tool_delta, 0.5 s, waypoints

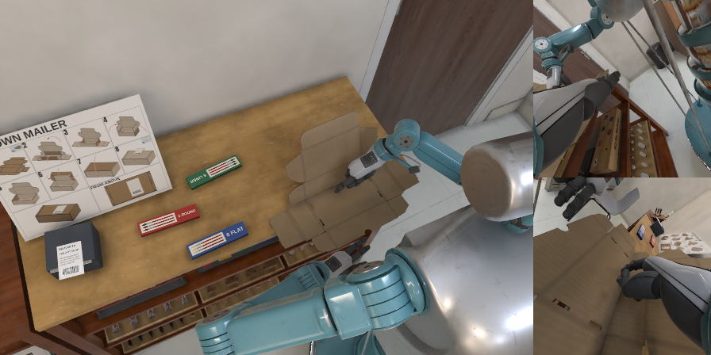R 296 1138 655, -6 99 14, -92 0 -39, 0, tips 33 78 95, 29 109 122, 5 40 64. L 243 1201 399, 19 97 17, -73 26 -63, 30, tips 56 -104 74, 27 -144 97, 5 -154 102. Base. Camera 1964, 3 87 50, 100 -3 0

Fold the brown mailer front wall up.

R505505516499500495500t500500500i500500500m500500501 L503503513500500498500t499500500i500500500m500500500 B500500500
